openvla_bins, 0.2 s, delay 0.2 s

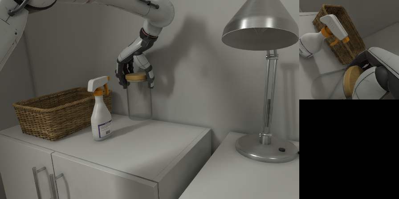R -46 -63 948, 20 82 53, -91 -5 42, 90, tips 22 12 177, 30 124 178, 5 124 178, -18 118 173, -39 120 155. Camera 342, -6 -97 -24

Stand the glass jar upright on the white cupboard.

134 136 94 130 151 134 142 128 128 128 128 128 128 128 128 128 128 124 128 128 128 128
